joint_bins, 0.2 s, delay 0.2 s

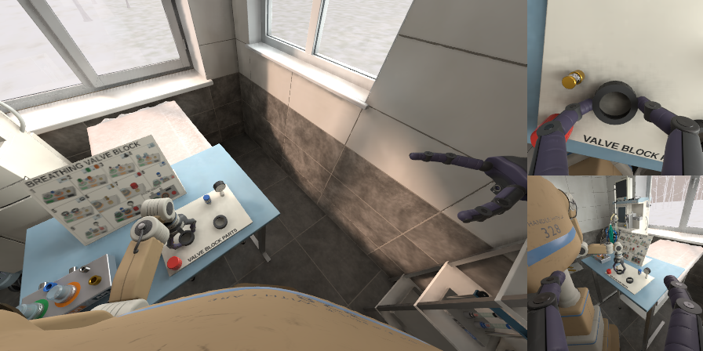R joints 20 78 -8 100 -70 66 132, 301 -305 469, -1 98 -19, 99 -2 -12, 126, tips 0 -74 146, 0 74 147. L joints -1 0 11 91 -1 -90 141, 310 330 24, 0 0 -100, 87 -50 0, 53, tips 0 35 146, 0 -34 146. Torso joints 755. Base. Camera 89 3 728, 62 4 -78, 7 -100 0

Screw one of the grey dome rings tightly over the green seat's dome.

128 128 128 128 128 128 128 255 128 128 128 128 128 128 127 128 128 137 129 120 127 75 128 128 128 128 128 128 128 128 128 128
